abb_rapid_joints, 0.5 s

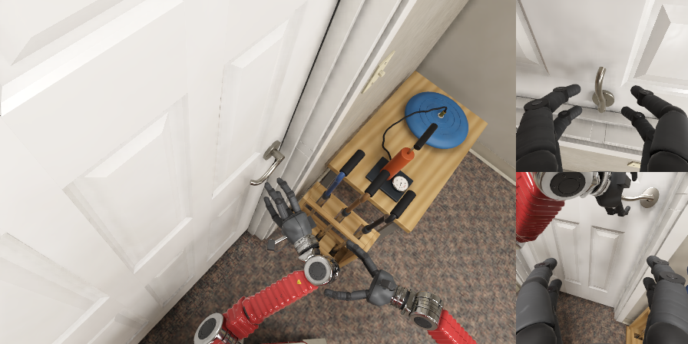R joints 11 45 -23 137 58 -37 69, 442 -72 849, 53 80 -28, 85 -51 15, 126, tips 18 -74 147, 18 74 147, -18 74 147, -18 -74 147. L joints 44 7 -48 112 -47 -93 -121, 631 119 951, 90 42 -10, 5 13 99, 72, tips 19 49 147, 18 -39 147, -18 -39 147, -18 39 147. Torso joints 310. Camera 257 316 1891, 41 -15 -90, -6 -99 14
T_ROB_R: MoveAbsJ [10.7,45.2,-23.0,137.3,57.6,-37.4,69.5], vmax, fine, tool0;
T_ROB_R: g_MoveTo 126.1;
T_ROB_R: Set_thumb [18.4,-73.8,146.7];
T_ROB_R: Set_index [18.4,73.6,146.7];
T_ROB_R: Set_middle [-18.4,73.6,146.7];
T_ROB_R: Set_ring [-18.4,-73.6,146.7];
T_ROB_L: MoveAbsJ [44.4,7.2,-47.8,111.7,-46.6,-93.2,-120.8], vmax, fine, tool0;
T_ROB_L: g_MoveTo 72.5;
T_ROB_L: Set_thumb [18.6,49.3,146.6];
T_ROB_L: Set_index [18.4,-39.1,146.7];
T_ROB_L: Set_middle [-18.4,-39.1,146.5];
T_ROB_L: Set_ring [-18.4,39.1,146.8];
Set_torso [310.4];

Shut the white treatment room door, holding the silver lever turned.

T_ROB_R: MoveAbsJ [10.6,45.2,-23.0,137.3,57.5,-37.4,69.5], vmax, fine, tool0;
T_ROB_L: MoveAbsJ [41.4,4.8,-53.2,117.7,-53.0,-99.5,-123.1], vmax, fine, tool0;
T_ROB_L: g_MoveTo 66.5;
T_ROB_L: Set_thumb [18.8,41.8,146.6];
T_ROB_L: Set_index [18.4,-40.6,146.6];
T_ROB_L: Set_middle [-18.4,-40.5,146.4];
T_ROB_L: Set_ring [-18.4,40.5,146.7];
